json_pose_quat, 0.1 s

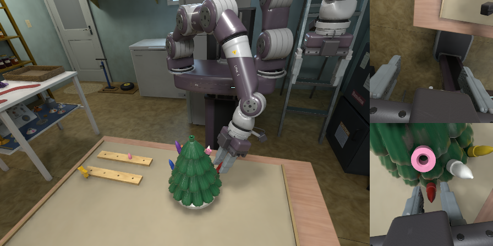R 442 60 935, 25 -32 -91, -79 -61 0, 30. L 270 293 1175, 0 -1 -100, 0 -100 1, 94. Base. Camera 880 110 1404, -78 -29 -56, -30 95 -7
{"right": {"position": [0.442, 0.060, 0.935], "rotation": [0.092, 0.878, -0.431, 0.187], "gripper": 0.030}, "left": {"position": [0.270, 0.293, 1.175], "rotation": [0.004, 1.000, 0.000, -0.001], "gripper": 0.094}, "base": [0.000, 0.000, 0.000]}

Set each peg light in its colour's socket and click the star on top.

{"right": {"rotation": [0.092, 0.878, -0.430, 0.188], "gripper": 0.032}}
